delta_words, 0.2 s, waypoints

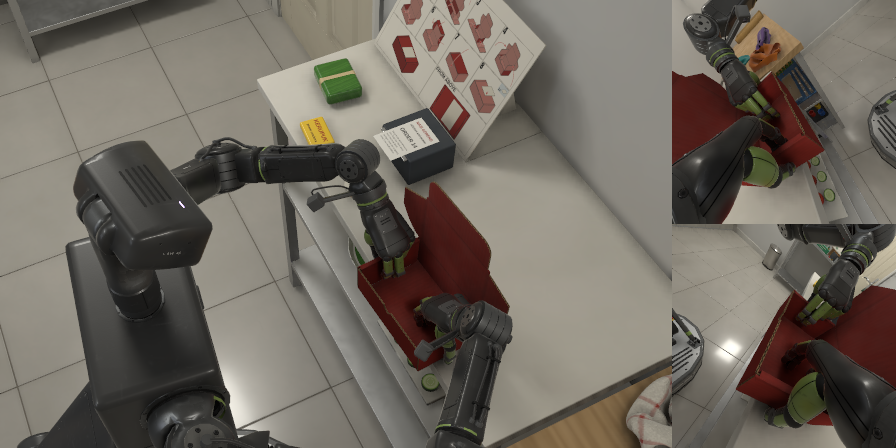R 151 1378 778, 0 100 0, -44 0 90, 70, tips 15 4 124, 23 92 125, 5 86 124, -10 41 65, -22 40 58. L 62 1358 923, 4 100 1, -52 1 86, 8, tips 16 -36 125, 23 -59 124, 6 -58 124, -10 -43 54, -22 -42 51. Base. Camera 2244, -2 80 60, 100 2 0

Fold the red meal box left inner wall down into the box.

R left 2 down 18 near 5 tipnear 3 ccw 1 tipright 1 close 1t500500500i501499500m501500502r500500500l500500499 L left 2 down 18 near 1 tipleft 2 close 8t500493498i501498500m500498501r500501503l501501501 B500500500
